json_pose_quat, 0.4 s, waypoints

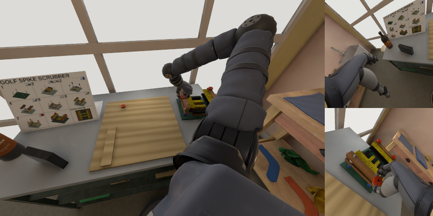R 333 -576 166, 1 0 -100, -57 -82 -1, 24, tips 15 27 124, 24 67 125, 6 65 125, -10 41 57, -22 42 51. L 400 303 462, 0 0 -100, -100 0 0, 96, tips 15 12 123, 21 -106 124, 4 -106 125, -13 -107 122, -28 -104 102. Base. Head -52 44. Camera 100 -65 603, 44 -57 -70, -79 -61 0
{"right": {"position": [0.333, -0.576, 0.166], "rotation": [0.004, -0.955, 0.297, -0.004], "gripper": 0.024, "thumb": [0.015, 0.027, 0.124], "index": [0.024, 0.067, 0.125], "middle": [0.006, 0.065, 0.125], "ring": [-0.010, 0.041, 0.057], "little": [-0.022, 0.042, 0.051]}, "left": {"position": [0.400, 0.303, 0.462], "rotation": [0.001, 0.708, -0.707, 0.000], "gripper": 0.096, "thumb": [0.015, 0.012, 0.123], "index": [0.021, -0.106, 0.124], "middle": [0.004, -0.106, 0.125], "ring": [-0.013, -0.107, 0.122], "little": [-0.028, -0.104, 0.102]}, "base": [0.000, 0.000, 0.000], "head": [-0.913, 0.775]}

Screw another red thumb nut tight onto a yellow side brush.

{"right": {"position": [0.296, -0.582, 0.155], "rotation": [0.001, -0.918, 0.397, 0.002], "gripper": 0.009, "thumb": [0.016, 0.041, 0.120], "index": [0.023, 0.059, 0.123], "middle": [0.005, 0.060, 0.123], "ring": [-0.011, 0.043, 0.056], "little": [-0.021, 0.042, 0.051]}, "left": {"position": [0.401, 0.303, 0.462]}}
